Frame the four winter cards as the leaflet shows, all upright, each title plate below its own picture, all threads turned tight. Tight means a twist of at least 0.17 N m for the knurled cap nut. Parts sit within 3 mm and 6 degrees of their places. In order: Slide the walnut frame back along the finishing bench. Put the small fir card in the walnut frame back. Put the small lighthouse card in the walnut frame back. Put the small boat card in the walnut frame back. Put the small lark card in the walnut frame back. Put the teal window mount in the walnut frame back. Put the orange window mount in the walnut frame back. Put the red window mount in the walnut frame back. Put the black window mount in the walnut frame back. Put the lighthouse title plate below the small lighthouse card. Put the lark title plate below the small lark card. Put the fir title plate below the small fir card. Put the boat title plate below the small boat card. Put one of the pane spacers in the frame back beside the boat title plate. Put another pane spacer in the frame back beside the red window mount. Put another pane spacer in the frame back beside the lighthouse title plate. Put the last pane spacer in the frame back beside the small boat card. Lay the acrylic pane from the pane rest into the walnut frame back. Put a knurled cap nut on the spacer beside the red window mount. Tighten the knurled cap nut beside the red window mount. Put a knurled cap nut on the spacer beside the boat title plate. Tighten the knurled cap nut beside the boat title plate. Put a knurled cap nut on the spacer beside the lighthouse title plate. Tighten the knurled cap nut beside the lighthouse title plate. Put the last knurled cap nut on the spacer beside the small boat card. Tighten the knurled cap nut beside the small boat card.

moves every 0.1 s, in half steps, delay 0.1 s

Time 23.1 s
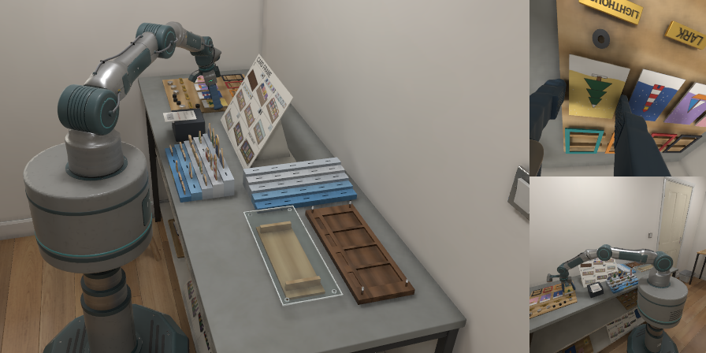C532 R454738794519595524475481595076e414644693

hold
hold
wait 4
R498480497
R498466497
R498458497
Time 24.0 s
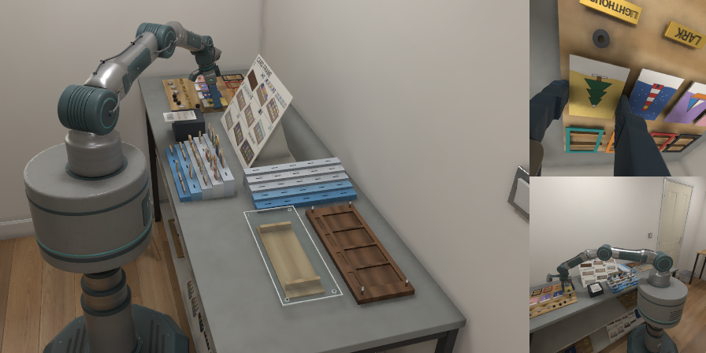C532 R454735795519595524475481595071e414643692

R496466495
R498476497
R499482498
R498490497
hold
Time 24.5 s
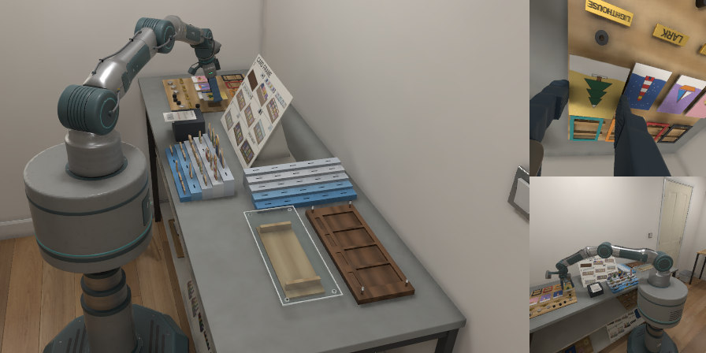C532 R454730795519595524475481595071e414640692

hold
hold
R498476484
R496454468
R496428435
